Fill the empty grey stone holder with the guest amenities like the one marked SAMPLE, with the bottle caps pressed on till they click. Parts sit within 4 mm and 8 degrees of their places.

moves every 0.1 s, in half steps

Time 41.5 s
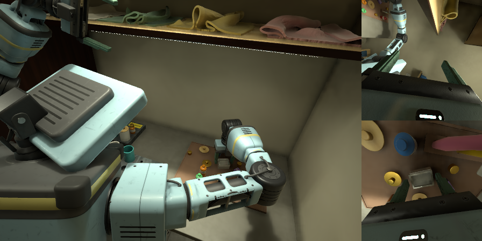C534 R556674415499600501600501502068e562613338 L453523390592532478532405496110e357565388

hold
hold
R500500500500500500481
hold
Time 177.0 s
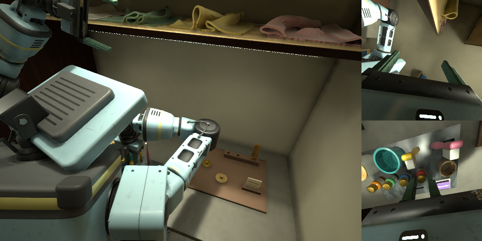C534 R448659400499600500593501463029e524610388 L453523390592532478532405496110e357565388

R556458496498500498497
R582468496e567480451
R598480494e582486433
R604488496500500500500
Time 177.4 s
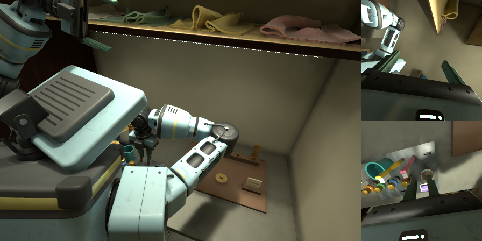C534 R466652399499600500593501463026e538606378 L453523390592532478532405496110e357565388

R604492494
R604496494
R604496494
R604498496
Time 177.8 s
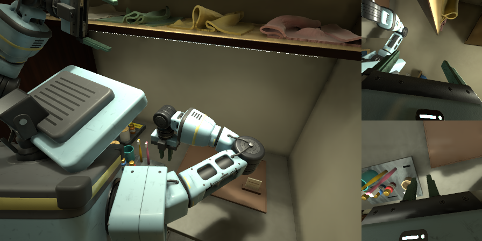C534 R489651398499600500593501463026e553607359 L453523390592532478532405496110e357565388

R604500496
R604500496
R604502494
R604506494
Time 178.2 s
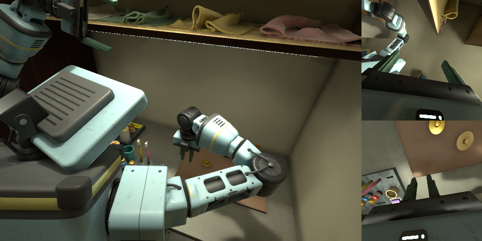C534 R512651396499600500593501463026e561608341 L453523390592532478532405496110e357565388

R604510496
R602514496
R602520496
R600528494
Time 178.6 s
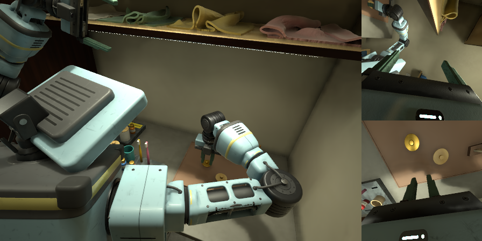C534 R534655395500600500593501463026e564608326 L453523390592532478532405496110e357565388

R594538495
R580554494
R562564496
R538558498
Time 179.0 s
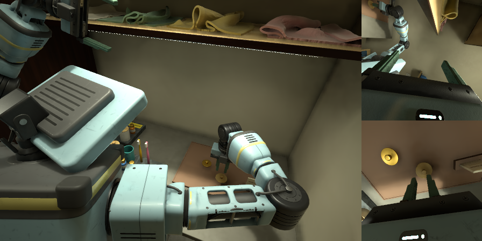C534 R550666395500600500593500463026e564608319 L453523390592532478532405496110e357565388

R514540501
R502520500
hold
hold
R500500500
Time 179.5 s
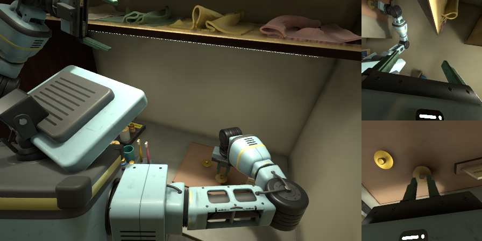C534 R551670394500600501593500463026e565608319 L453523390592532478532405496110e357565388

R500502500
R500508500
R500516500
R500520500
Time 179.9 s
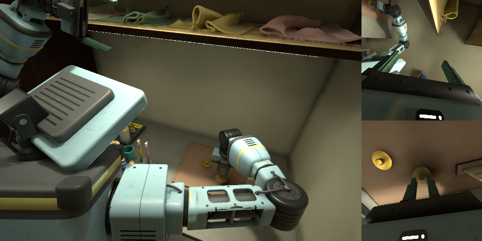C534 R551672394500600501593500463026e565608319 L453523390592532478532405496110e357565388

R500522500502500502500
R500520500
R502516500500500500500
R500510500
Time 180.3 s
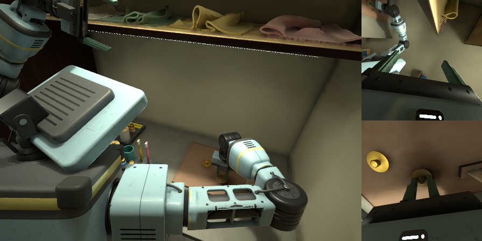C534 R551676394500600501593501463026e565608319 L453523390592532478532405496110e357565388

hold
R500500500
R500498500500500500483
hold
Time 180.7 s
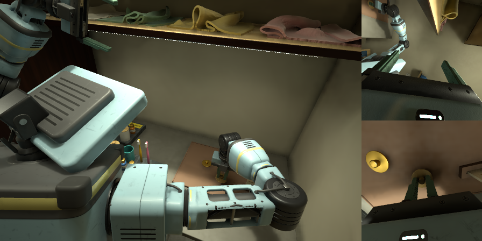C534 R551676394500600501593501463015e565608319 L453523390592532478532405496110e357565388

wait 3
R500500500500500500494
hold
hold
R500490500
R500474500
R498454500
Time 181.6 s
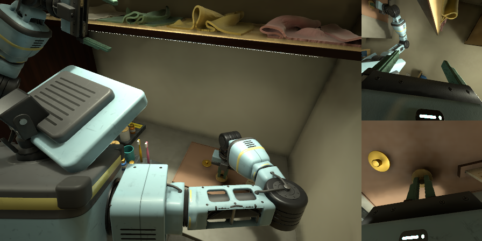C534 R551675395500600501593501463014e565608319 L453523390592532478532405496110e357565388

R494436503
R484418504
R473406507
R457406510
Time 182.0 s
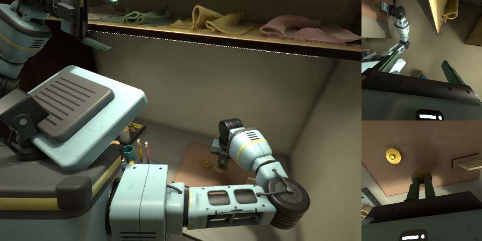C534 R547657395500600501593501463014e564607319 L453523390592532478532405496110e357565388

R441414514
R427426517
R418438520
R410452521
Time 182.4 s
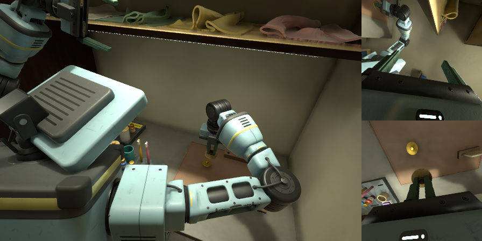C534 R533641398500600501593501463014e563607330 L453523390592532478532405496110e357565388

R404462522500500500500e484492576
R400472522
R398478524
R396488525
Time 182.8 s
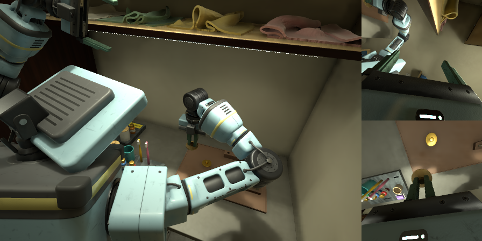C534 R511634403500600501593501463014e558606348 L453523390592532478532405496110e357565388

R396492525
R396496523e452482581
R396498523e447470576
R396500523e445466570
